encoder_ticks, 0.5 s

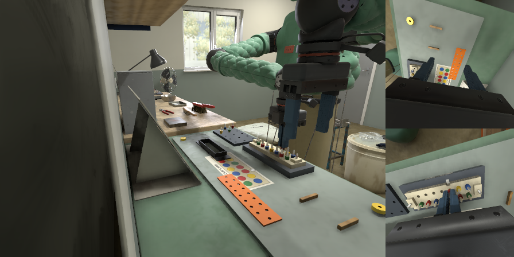R joints 79 -6 -96 75 -100 82 -87, 712 339 936, 0 0 -100, 20 98 0, 5. L joints 89 53 -94 74 -90 86 99, 920 514 1072, 0 0 -100, 98 -20 0, 72. Torso joints 783. Base. Camera 1299 707 1193, -50 -81 -30, -84 54 -3
2948,1982,952,2898,916,2980,1064,5,3066,2647,983,2885,1029,3021,3177,72,783,0,0,2048

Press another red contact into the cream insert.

2941,1979,947,2892,911,2973,1062,0,3066,2647,983,2885,1029,3021,3177,72,783,0,0,2048
